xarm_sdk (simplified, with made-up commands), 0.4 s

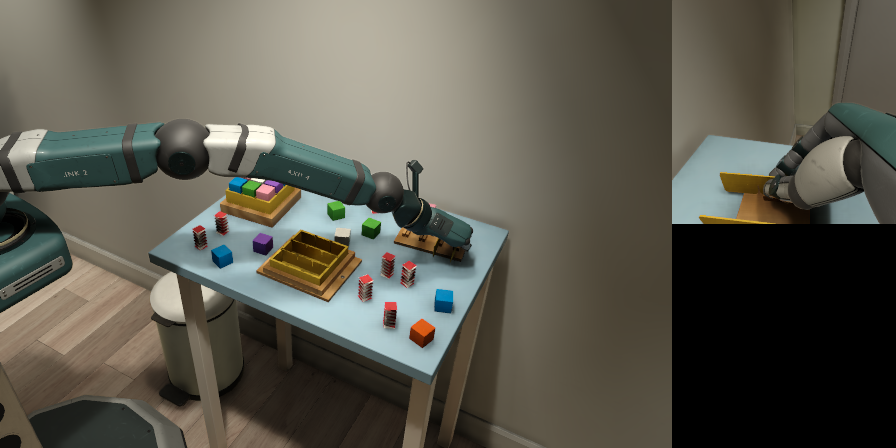R 680 -593 34, 67 5 -74, 0 -100 -7, 0, tips 15 41 125, 16 53 126, 7 43 69. Base. Camera -232 -916 743, 67 46 -59, 58 -81 2
arm.set_servo_cartesian([680.0, -593.1, 34.2, -174.5, -42.1, -3.7])
arm.set_gripper_position(0)
arm.move_thumb(14.9, 41.3, 124.8)
arm.move_index(16.3, 53.3, 125.8)
arm.move_middle(6.5, 43.4, 68.9)
base.move(0.0, 0.0, 0.0)

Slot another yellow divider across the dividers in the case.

arm.set_servo_cartesian([680.4, -592.4, 44.0, -174.6, -42.0, -3.8])
arm.move_thumb(15.4, 46.7, 122.6)
arm.move_index(16.9, 47.7, 124.0)
arm.move_middle(6.5, 43.4, 68.8)
